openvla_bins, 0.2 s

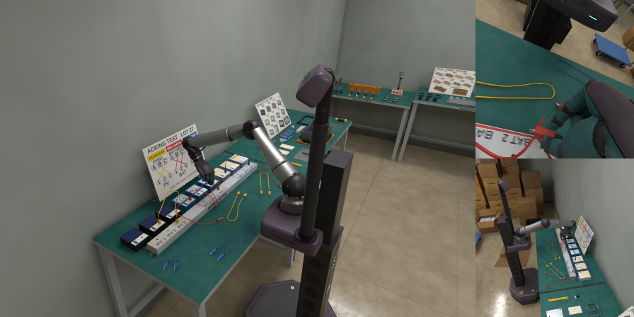R -148 127 1659, 9 84 54, 67 35 -65, 0, tips 16 37 124, 16 58 127, 7 45 63, -10 43 56, -22 42 51. Base. Camera 1040, 0 -88 -47

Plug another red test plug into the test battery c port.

128 109 164 108 143 168 0 128 127 128 128 128 128 128 128 128 128 128 128 128 128 128 128 128 128
